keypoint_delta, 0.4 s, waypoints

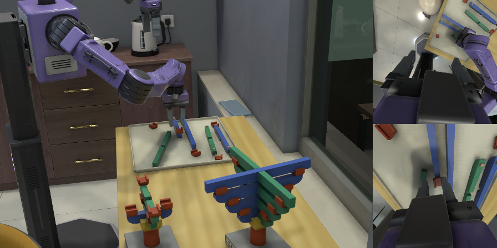R -67 702 1695, -1 100 0, 98 0 20, 35. L -152 370 1833, 0 100 0, 41 0 -91, 94. Base. Camera 772, -2 39 92, 100 4 0

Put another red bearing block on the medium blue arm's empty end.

R416497588503499478495499520 L500500500 B500500500
